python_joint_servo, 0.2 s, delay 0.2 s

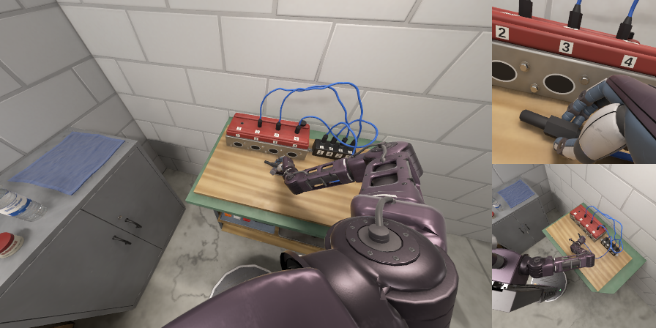R joints 54 66 -108 100 -20 -58 164, 474 -360 34, 55 15 -82, 59 -77 26, 19, tips 14 23 105, 20 53 106, 5 55 105, -8 33 56, -18 32 50. Torso joints 791. Base. Head -25 52. Camera 117 -35 644, 55 -26 -79, -43 -90 0
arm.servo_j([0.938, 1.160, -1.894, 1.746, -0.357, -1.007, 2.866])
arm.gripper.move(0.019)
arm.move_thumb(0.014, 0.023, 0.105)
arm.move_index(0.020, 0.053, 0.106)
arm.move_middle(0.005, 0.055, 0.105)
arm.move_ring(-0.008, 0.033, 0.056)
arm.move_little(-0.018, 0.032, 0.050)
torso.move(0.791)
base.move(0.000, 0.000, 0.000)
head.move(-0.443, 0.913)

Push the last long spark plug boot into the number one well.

arm.servo_j([0.936, 1.158, -1.894, 1.741, -0.357, -1.006, 2.866])
arm.gripper.move(0.001)
arm.move_thumb(0.014, 0.043, 0.097)
arm.move_index(0.018, 0.042, 0.102)
arm.move_middle(0.005, 0.045, 0.101)
arm.move_ring(-0.008, 0.033, 0.054)
arm.move_little(-0.017, 0.033, 0.048)
